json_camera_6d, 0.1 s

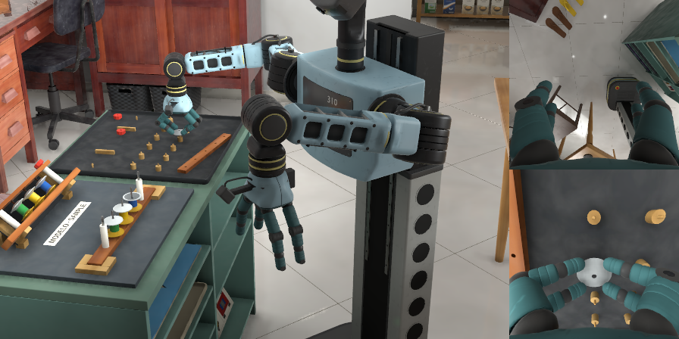R -229 -106 2365, 2 90 43, -98 -7 20, 20, tips 19 -18 109, 19 18 109, -19 18 109, -19 -18 109. L 24 121 1300, 3 90 43, -51 -36 78, 112, tips 19 66 131, 19 -66 131, -19 -66 131, -19 66 131. Base. Camera 947, -2 -90 -43
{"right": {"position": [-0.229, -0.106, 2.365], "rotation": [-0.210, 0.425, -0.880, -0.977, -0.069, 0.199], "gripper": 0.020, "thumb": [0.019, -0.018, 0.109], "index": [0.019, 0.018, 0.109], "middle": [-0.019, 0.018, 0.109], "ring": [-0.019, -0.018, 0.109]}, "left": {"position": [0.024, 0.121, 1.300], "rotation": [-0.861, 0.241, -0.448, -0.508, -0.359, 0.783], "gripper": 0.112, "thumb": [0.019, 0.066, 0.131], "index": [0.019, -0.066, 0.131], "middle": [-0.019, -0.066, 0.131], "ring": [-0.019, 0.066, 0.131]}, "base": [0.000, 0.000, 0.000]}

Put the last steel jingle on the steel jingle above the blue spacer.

{"right": {"position": [-0.235, -0.114, 2.325], "rotation": [-0.210, 0.426, -0.880, -0.977, -0.069, 0.200], "gripper": 0.005, "thumb": [0.019, -0.016, 0.108], "index": [0.019, 0.016, 0.108], "middle": [-0.019, 0.016, 0.108], "ring": [-0.019, -0.015, 0.108]}, "left": {"position": [0.024, 0.121, 1.300], "rotation": [-0.861, 0.241, -0.448, -0.508, -0.360, 0.782], "gripper": 0.112, "thumb": [0.019, 0.066, 0.131], "index": [0.019, -0.066, 0.131], "middle": [-0.019, -0.066, 0.131], "ring": [-0.019, 0.066, 0.131]}, "base": [0.000, 0.000, 0.000]}
